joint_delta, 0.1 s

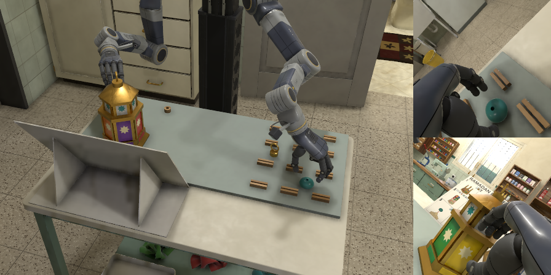R joints 70 4 -55 117 63 -61 -49, 491 -138 983, 56 41 -72, 58 42 69, 50, tips 14 15 124, 21 79 125, 4 79 125, -12 80 122, -27 82 109. L joints 46 65 -57 54 14 -91 77, 584 518 902, 1 0 -100, -14 -99 0, 56, tips 15 -11 124, 24 -82 125, 6 -83 125, -10 -40 66, -21 -40 59. Torso joints 570. Base. Camera 1598 583 1813, -73 -27 -63, -35 94 1

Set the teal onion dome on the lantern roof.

R500501500500500501501501t500500500i500500500m500500500r500500500 L494498499487498506500501t500500500i500500500m500500500r500500500l500500500 B500500500
